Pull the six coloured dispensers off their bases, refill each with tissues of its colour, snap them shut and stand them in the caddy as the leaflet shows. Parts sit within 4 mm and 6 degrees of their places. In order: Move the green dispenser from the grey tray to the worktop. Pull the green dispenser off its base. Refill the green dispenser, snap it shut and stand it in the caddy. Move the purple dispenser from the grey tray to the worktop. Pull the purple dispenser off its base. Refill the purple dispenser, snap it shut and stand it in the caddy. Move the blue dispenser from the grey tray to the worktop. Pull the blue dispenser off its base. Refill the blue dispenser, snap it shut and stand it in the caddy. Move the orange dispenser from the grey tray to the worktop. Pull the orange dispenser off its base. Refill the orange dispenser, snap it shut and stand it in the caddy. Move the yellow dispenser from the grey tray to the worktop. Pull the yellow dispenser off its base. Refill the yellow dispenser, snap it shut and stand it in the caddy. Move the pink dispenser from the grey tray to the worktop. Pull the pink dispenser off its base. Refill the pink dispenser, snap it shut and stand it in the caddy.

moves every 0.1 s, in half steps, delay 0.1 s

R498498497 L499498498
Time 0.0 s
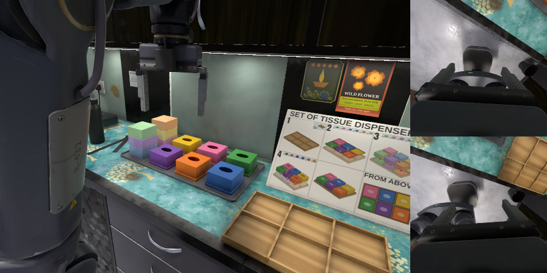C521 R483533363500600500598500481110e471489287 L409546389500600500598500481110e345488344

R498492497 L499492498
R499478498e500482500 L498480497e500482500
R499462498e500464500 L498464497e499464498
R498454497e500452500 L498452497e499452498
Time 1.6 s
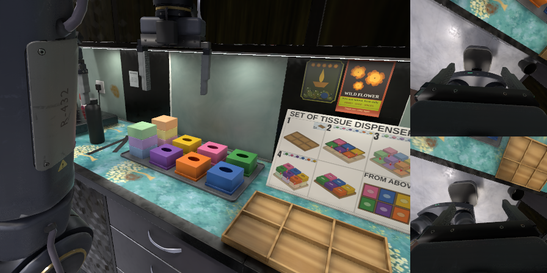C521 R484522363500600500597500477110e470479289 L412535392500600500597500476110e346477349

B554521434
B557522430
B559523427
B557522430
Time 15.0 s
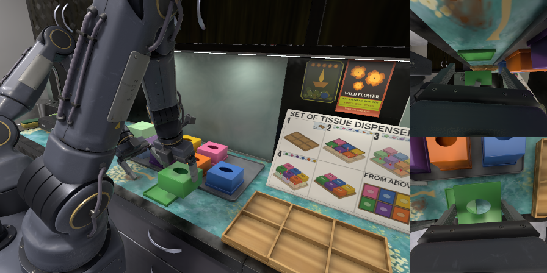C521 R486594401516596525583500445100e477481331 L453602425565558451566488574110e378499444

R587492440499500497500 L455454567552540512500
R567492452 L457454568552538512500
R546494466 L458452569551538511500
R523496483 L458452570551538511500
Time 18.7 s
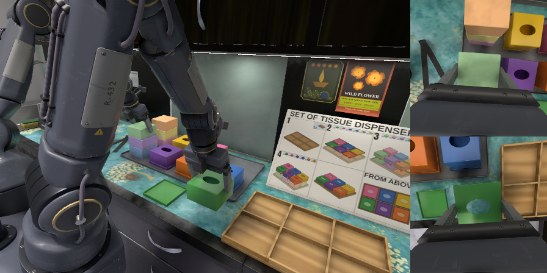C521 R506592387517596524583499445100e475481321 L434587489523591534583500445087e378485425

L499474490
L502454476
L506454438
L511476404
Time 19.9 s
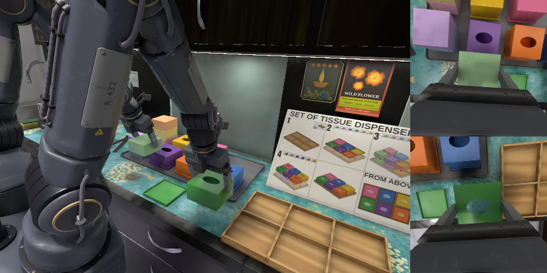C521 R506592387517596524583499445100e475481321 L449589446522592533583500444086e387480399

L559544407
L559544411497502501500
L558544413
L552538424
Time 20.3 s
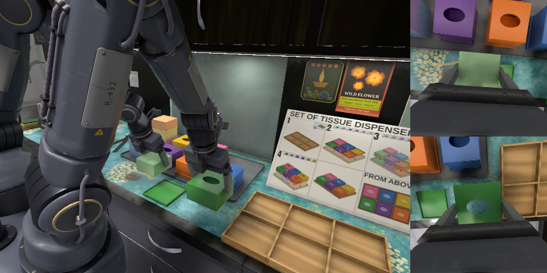C521 R506592387517596524583499445100e475481321 L461598427522592533583500444086e401485387

L540530438
L526520457
L512510477
hold
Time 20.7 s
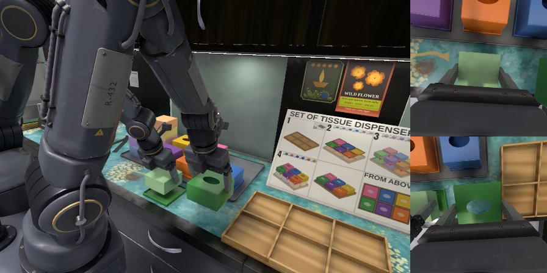C521 R507592387517596524583500445100e475481321 L470605414522592532583500444086e409491378

L498498499
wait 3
L497498501
L496498503
hold
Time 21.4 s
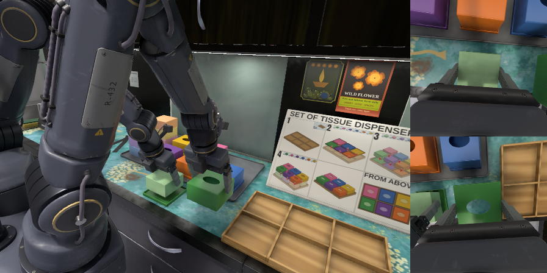C521 R506592387517596524583500445100e475481321 L471605413522592532582500443086e410491378

hold
hold
L496512498500498500500
L496522498
L498528499501498498500
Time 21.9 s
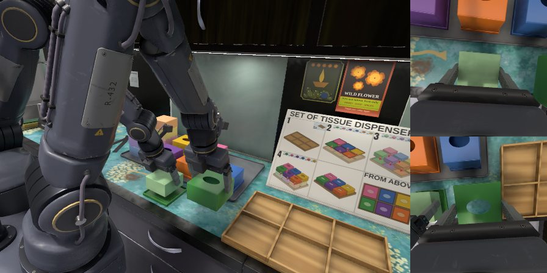C521 R506592387517596524583499445100e475481321 L471606414522592532583500444086e410492378

L497522501501498498524
L496512500
hold
L498500499
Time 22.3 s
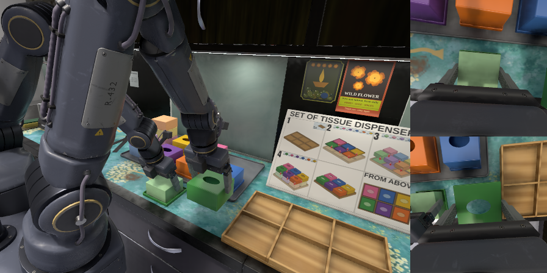C521 R507592387517596524583500445100e475481321 L471610414522592533583500445086e413494376

hold
hold
hold
hold
L498472499
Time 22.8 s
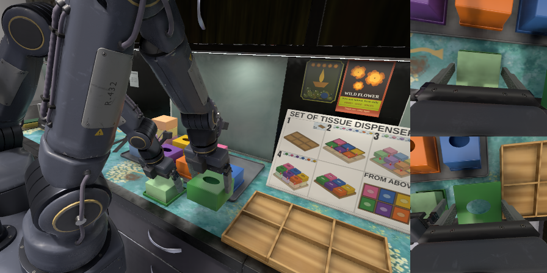C521 R506592387517596524583500445100e475481321 L471611414522592533583500445110e414495376

R495498502 L495446502
R475498514 L484422509
R453498529 L464424521
R428498545 L438450539
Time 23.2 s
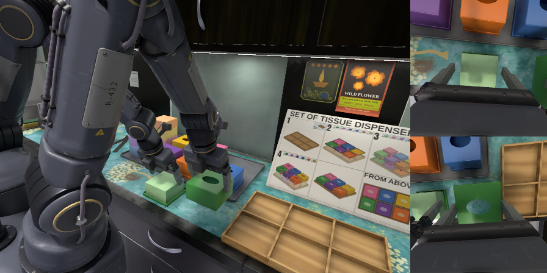C521 R505592388517596524583500445100e475481322 L469602414522592533583500445110e407489378

R412498557 L416484555
R403498561 L405504562
R403500561 L402506563
R408500557 L402508563
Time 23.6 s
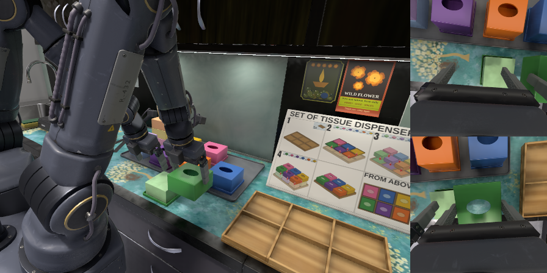C521 R489592399517595524583499445100e476481329 L455596424522592532583500445110e395482385

R414498554502500501500 L404508560
R432498543 L414508554
R453498529 L429506543
R476500514 L459502526
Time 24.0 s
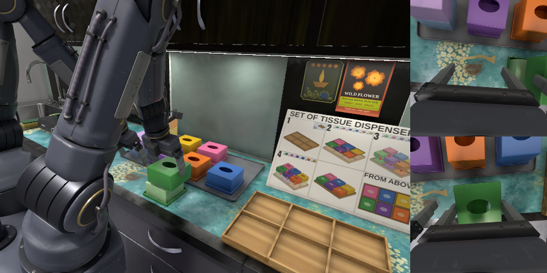C521 R472592410517595525583499445100e476482340 L436598437522592532583499445110e387479392

L485500508
hold
R499498497
hold
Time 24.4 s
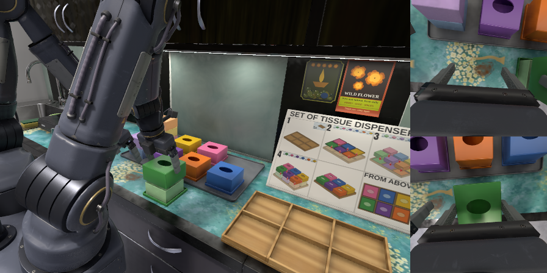C521 R469592412517595525583500445100e475482343 L431598440522592533583500445110e385478395

hold
R497512501 L498500499492494498500
R496524500500498500500 L496502498483488498500
R496534500496498498500 L494504499475482496500
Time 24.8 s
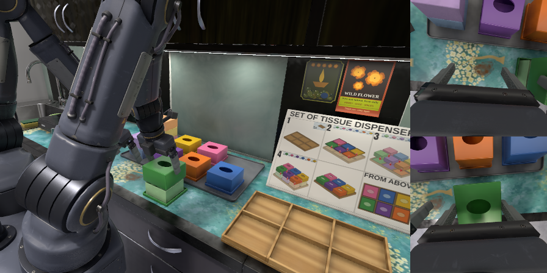C521 R469594412517595525583500445100e475482344 L431598440522593530585497447110e384478396

R498536499492500498500e512516541 L493504496472478494500
R501534498490502497500e513518543 L493504496470476493500
R502530496492502498500e510514537 L495504497467474494500
R499522497494500499500 L494502494467474494500
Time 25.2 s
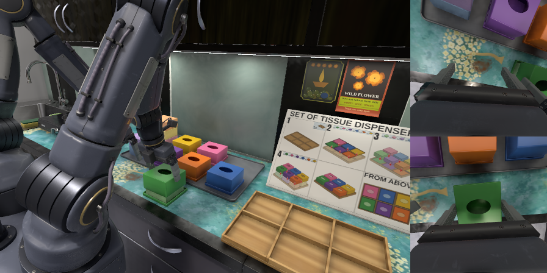C521 R469601412518596520583496445100e477485352 L430599440522597514592485463110e377479408

R498516499 L494502494468474492500
R499508502500500500500 L496502495468474492500
R497504505504500500500 L496504495467476494500
R498504504508500502500 L496502495467476494500
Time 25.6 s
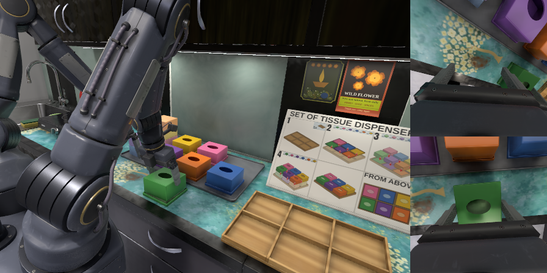C521 R469604412518597518583495445100e478486356 L429600439526597496595474485110e372481419

R499506497511500501500 L496502495467476494500
R500510496509500500500 L497502496470474493500
R498512495506500501500 L497502496467474494500
R499514497 L496502498467476494500
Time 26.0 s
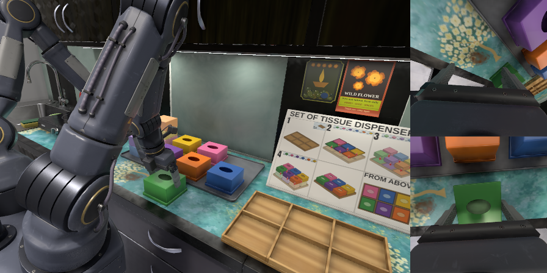C521 R469606412517596524583499445100e477486356 L428601438532593480595469509110e368484427

R499518497 L496500498470478493500
R499518497 L497500496481484497500
L498498499492494498500
hold
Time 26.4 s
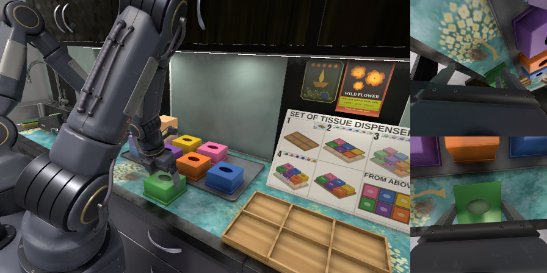C521 R469607412517595525583500445100e477486357 L428601438539587469591469527110e365487433

L500500500
R502512496 L501500498500498500500
R514488487 L501500498489490499500
R533462472500500500500 L499498497477480497500
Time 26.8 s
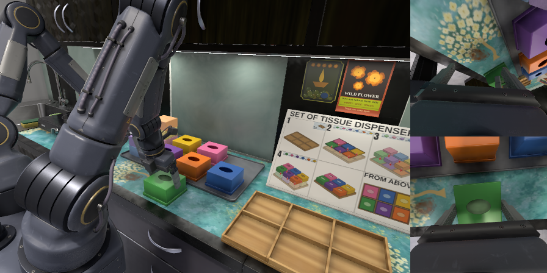C521 R469606412517595525583500445100e477486357 L428601438539586468591469528110e365488433

R560458455 L496498498470476493500
R580472436 L496498495468474492500
R593488430 L498500499467474494500
R595490429 L500498500467476494500
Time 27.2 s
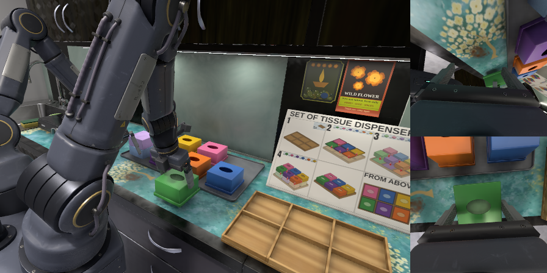C521 R483600402517595526583500445100e479483341 L428601438549576458583473549110e362491438

R595490429 L498500499468476492500
R596490427 L497498501468474492500
R595490429498500499500 L497498501467474494500
R594490430 L497498501469476495500
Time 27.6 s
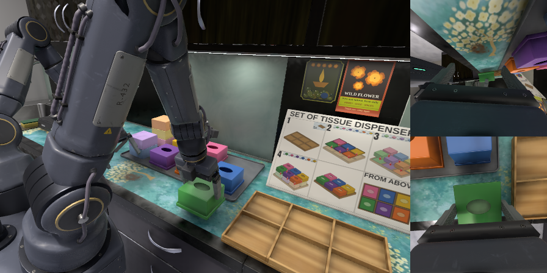C521 R502599388517595526583500444100e479482326 L428601438561563452571483568110e360496444

R597490430 L497500501470476493500
R595490429 L497500501472478494500
R589490432 L499498502478482495500
R581492439 L499498502484488496500
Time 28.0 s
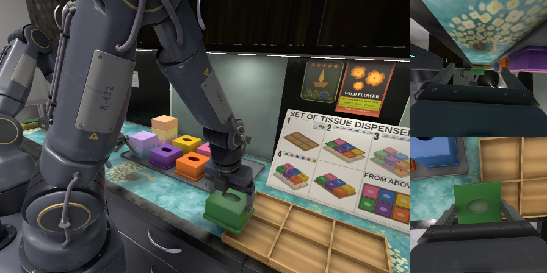C521 R522597374517595525583500444100e478483320 L427601439571550451559497581110e357501449

R563494450
R544496465 L498500499498498499500
R521496482
hold
